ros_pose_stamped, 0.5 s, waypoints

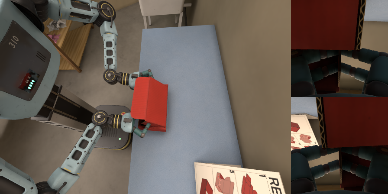R 498 -103 100, 98 2 -22, -1 100 3, 0, tips 19 -6 108, 19 6 108, -19 7 108, -19 -5 107. L 504 101 101, 97 -1 -23, 1 100 -2, 0, tips 19 6 108, 19 -6 107, -19 -7 108, -19 6 108. Base. Camera 547 -218 682, -14 38 -91, 99 8 -12
right_pose: {position: {x: 0.4983, y: -0.1031, z: 0.1005}, orientation: {x: 0.006, y: 0.781, z: 0.016, w: 0.624}}
right_gripper: {position: 0.0000}
right_thumb: {thumb_x: 0.0186, thumb_y: -0.0060, thumb_z: 0.1078}
right_index: {index_x: 0.0186, index_y: 0.0064, index_z: 0.1078}
right_middle: {middle_x: -0.0186, middle_y: 0.0072, middle_z: 0.1077}
right_ring: {ring_x: -0.0186, ring_y: -0.0052, ring_z: 0.1073}
left_pose: {position: {x: 0.5040, y: 0.1009, z: 0.1008}, orientation: {x: -0.002, y: 0.783, z: -0.011, w: 0.622}}
left_gripper: {position: 0.0000}
left_thumb: {thumb_x: 0.0186, thumb_y: 0.0062, thumb_z: 0.1076}
left_index: {index_x: 0.0186, index_y: -0.0062, index_z: 0.1074}
left_middle: {middle_x: -0.0186, middle_y: -0.0069, middle_z: 0.1077}
left_ring: {ring_x: -0.0186, ring_y: 0.0055, ring_z: 0.1075}
base: {forward: 0.0000, left: 0.0000, turn_left: 0.000}

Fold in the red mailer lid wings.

right_pose: {position: {x: 0.4963, y: -0.1033, z: 0.0985}, orientation: {x: 0.005, y: 0.782, z: 0.017, w: 0.623}}
right_thumb: {thumb_x: 0.0186, thumb_y: 0.0043, thumb_z: 0.1006}
right_index: {index_x: 0.0186, index_y: -0.0099, index_z: 0.0923}
right_middle: {middle_x: -0.0186, middle_y: -0.0089, middle_z: 0.0918}
right_ring: {ring_x: -0.0186, ring_y: 0.0088, ring_z: 0.0951}
left_pose: {position: {x: 0.5040, y: 0.1009, z: 0.0988}, orientation: {x: 0.002, y: 0.784, z: -0.009, w: 0.620}}
left_gripper: {position: 0.0070}
left_thumb: {thumb_x: 0.0186, thumb_y: 0.0143, thumb_z: 0.1081}
left_index: {index_x: 0.0186, index_y: -0.0145, index_z: 0.1081}
left_middle: {middle_x: -0.0186, middle_y: -0.0150, middle_z: 0.1081}
left_ring: {ring_x: -0.0186, ring_y: 0.0142, ring_z: 0.1082}
base: {forward: 0.0004, left: -0.0001, turn_left: 0.000}
